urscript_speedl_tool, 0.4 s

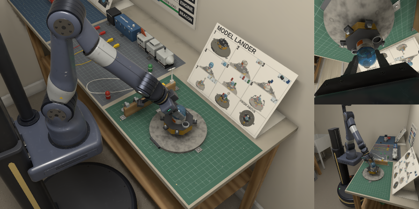R 78 979 862, 54 82 17, -29 0 96, 52. Base. Camera 1096, 0 74 68, 100 1 0

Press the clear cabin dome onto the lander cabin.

speedl(in_tool([0.007, 0.003, 0.014, 0.01, -0.01, -0.03]), a=5)
rq_move(164)
set_base([0.000, 0.000, 0.000])
